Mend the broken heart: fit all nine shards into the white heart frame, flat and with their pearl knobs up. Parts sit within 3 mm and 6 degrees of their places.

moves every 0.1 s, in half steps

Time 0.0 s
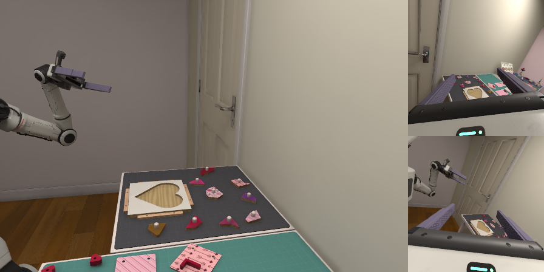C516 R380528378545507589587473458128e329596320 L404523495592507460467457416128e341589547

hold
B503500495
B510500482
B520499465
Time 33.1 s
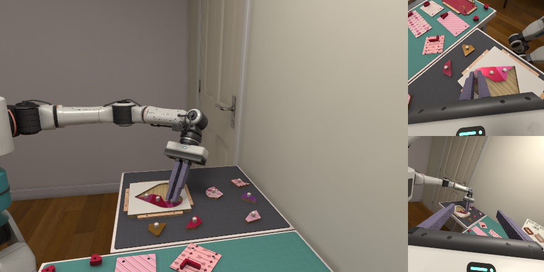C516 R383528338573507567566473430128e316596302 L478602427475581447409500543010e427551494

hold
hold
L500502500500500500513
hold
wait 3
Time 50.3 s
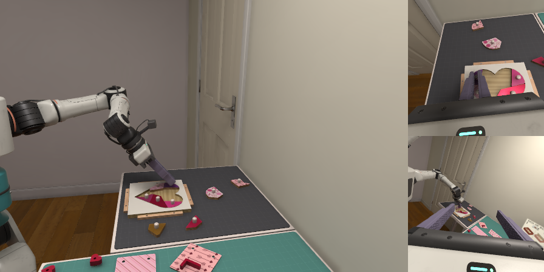C516 R383528338573507567566473430128e316596302 L475602458560578519531500405011e413540517

hold
hold
L500490500500498500500
L502474500500492502500
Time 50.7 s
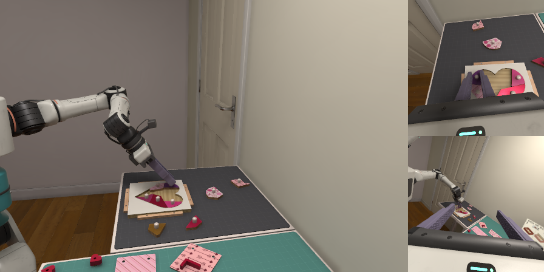C516 R383528338573507567566473430128e316596302 L475602458560578520531500405023e413540516

L516464495500484502500
L537462484498474502500
L559470473498466502500e546460416
L576480464500462502500e551462393
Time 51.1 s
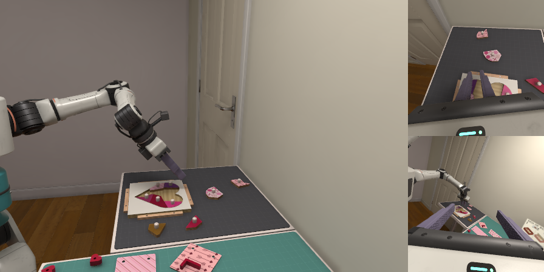C516 R383528338574507567566473430128e316596302 L485594454552579531551500414023e420534505

L584490460500462500500e548478381
L582498458498464500500e540494380
L574506462498468500500
L561516471500474500500
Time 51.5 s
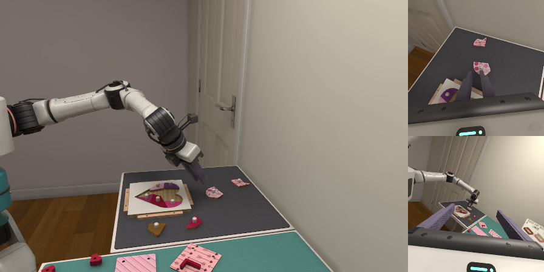C516 R383528338574507567566473430128e316596302 L502594446541580543572501431023e428532479

L541520480500480500500
L522512491
hold
hold
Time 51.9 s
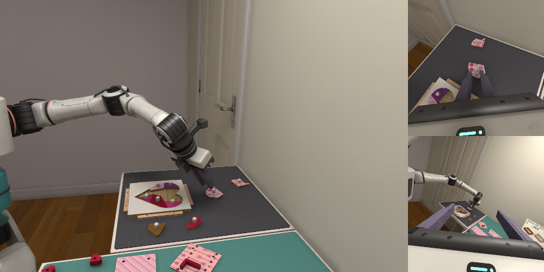C516 R383528338574507567566473430128e316596302 L506596444538580546577501436023e430535468

L500500502500500498500
hold
hold
L515510515
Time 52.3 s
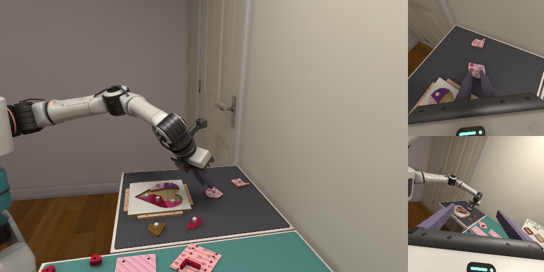C516 R383528338573507567566473430128e316596302 L506596444539580546577500436023e430535469

L526522529
L528530531
L521528523500502498500
L515522515
